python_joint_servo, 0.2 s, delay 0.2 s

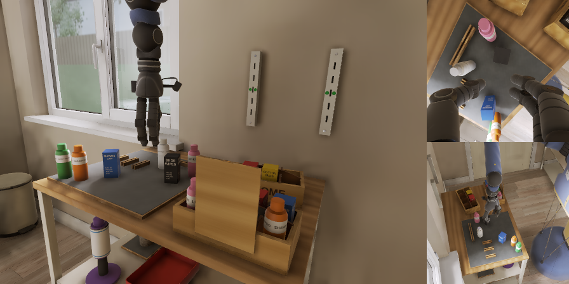R joints 110 25 -115 116 -67 6 -33, 670 -43 150, 5 2 -100, -85 -53 -5, 50, tips 0 -37 177, 15 36 178, -15 35 178. Torso joints 632. Base. Camera 178 -525 300, 85 48 -24, 50 -87 4
arm.servo_j([1.922, 0.431, -2.007, 2.026, -1.162, 0.113, -0.571])
arm.gripper.move(0.050)
arm.move_thumb(0.000, -0.037, 0.177)
arm.move_index(0.015, 0.036, 0.178)
arm.move_middle(-0.015, 0.035, 0.178)
torso.move(0.632)
base.move(0.000, 0.000, 0.000)

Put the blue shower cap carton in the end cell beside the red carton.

arm.servo_j([1.907, 0.275, -1.965, 1.993, -1.162, 0.163, -0.547])
arm.move_thumb(0.000, -0.038, 0.177)
